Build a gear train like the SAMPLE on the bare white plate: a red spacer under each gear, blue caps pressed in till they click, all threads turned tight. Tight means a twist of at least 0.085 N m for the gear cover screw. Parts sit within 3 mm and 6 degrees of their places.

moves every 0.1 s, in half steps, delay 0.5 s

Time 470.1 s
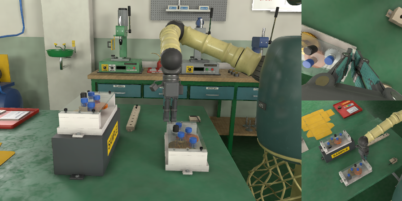C515 R520580504500600500502500600009e532496620

R505496505502602500500
R507496504502600500500
R507496504500600500500
R508496502500602500500
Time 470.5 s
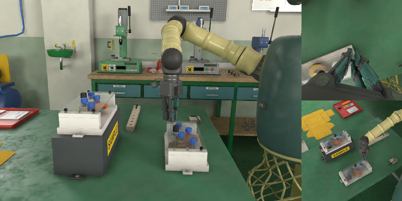C515 R521580505500600500572500569009e534489620

R508496500502604500500
R507496497502606498500
R505496495500606500500
R504496493500606500500
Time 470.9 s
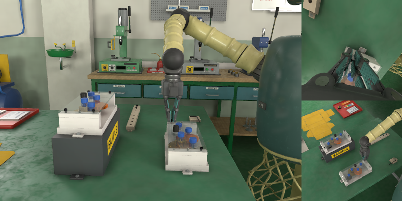C515 R522580506500600500600500499009e538481617

R502496492502606500500
R502496492502606500500
R500496492502608502500
R497496493502610502500
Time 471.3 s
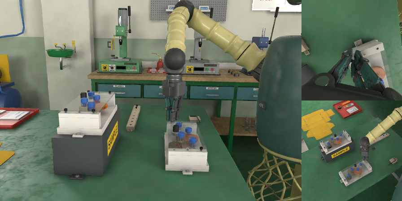C515 R524580505501600500569500427008e542471612

R495496493500610500500
R493494494502610500500
R493494494502596502500
R495494497502574502510
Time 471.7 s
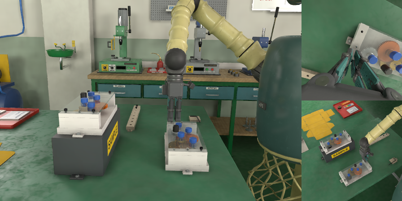C515 R525580504501600500494500400008e548460604

R496494499502544502508
R498496502502516502500
R500500500
hold
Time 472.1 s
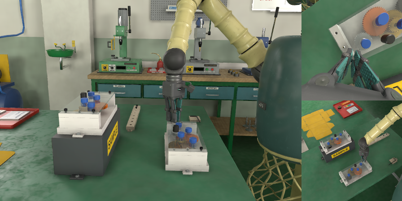C515 R524580502502600500422501438008e555449591

R500500498500500500500
hold
hold
R502500500500474500500
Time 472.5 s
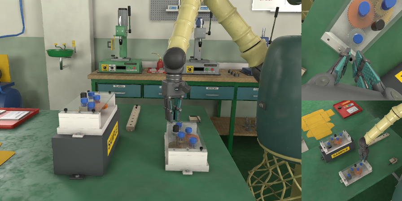C515 R523579502500600500408500462016e560443584

R505500503500444500500
R507502506500418500500
R505500505500398500500
R505500507500392500500
R504502509500390500500
R502502509500390500500
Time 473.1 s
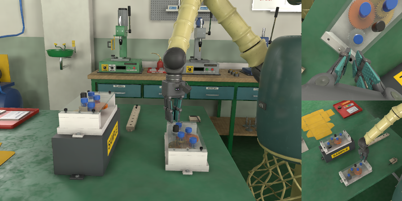C515 R523579502500600500411500455016e559444586

R499500506500390500500
R497500505500392500500
R496502507500394500500
R495502505500394500500
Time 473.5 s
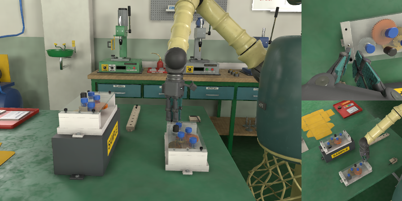C515 R525579503500600501464501407016e551454598

R495500503500394500500
R493500503500396498500
R493502503500400498500
R492502500500400500500
